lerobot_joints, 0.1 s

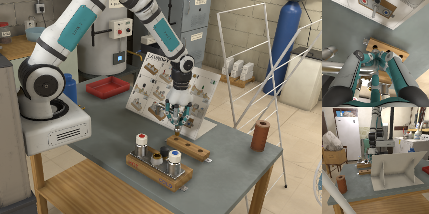R joints 9 31 110 0 38 101, 561 -77 966, 2 -1 -100, -33 -94 0, 12, tips 0 -14 146, 13 -4 146, 8 10 146, -9 12 146, -14 -5 147. Torso joints 756. Base. Camera -242 -914 1609, 58 68 -45, 78 -62 6
{"j1.pos": 8.8, "j2.pos": 30.8, "j3.pos": 109.9, "j4.pos": -0.2, "j5.pos": 38.0, "j6.pos": 100.8, "grip.pos": 8, "thumb_x.pos": 0.0, "thumb_y.pos": -14.3, "thumb_z.pos": 145.6, "index_x.pos": 12.5, "index_y.pos": -4.0, "index_z.pos": 146.2, "middle_x.pos": 8.4, "middle_y.pos": 10.5, "middle_z.pos": 146.3, "ring_x.pos": -8.8, "ring_y.pos": 12.1, "ring_z.pos": 146.2, "little_x.pos": -14.3, "little_y.pos": -5.4, "little_z.pos": 147.1, "t1.pos": 756.2, "forward.pos": 0.0, "left.pos": 0.0, "turn_left.pos": 0.0}

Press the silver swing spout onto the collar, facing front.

{"j1.pos": 9.8, "j2.pos": 27.4, "j3.pos": 112.8, "j4.pos": 0.5, "j5.pos": 37.6, "j6.pos": 91.3, "grip.pos": 7, "thumb_x.pos": 0.0, "thumb_y.pos": 7.3, "thumb_z.pos": 131.4, "index_x.pos": -17.0, "index_y.pos": 5.7, "index_z.pos": 122.7, "middle_x.pos": -11.1, "middle_y.pos": -15.5, "middle_z.pos": 121.9, "ring_x.pos": 9.5, "ring_y.pos": -13.2, "ring_z.pos": 123.2, "little_x.pos": 18.8, "little_y.pos": 6.3, "little_z.pos": 121.6, "t1.pos": 756.2, "forward.pos": 0.1, "left.pos": 0.0, "turn_left.pos": 0.0}
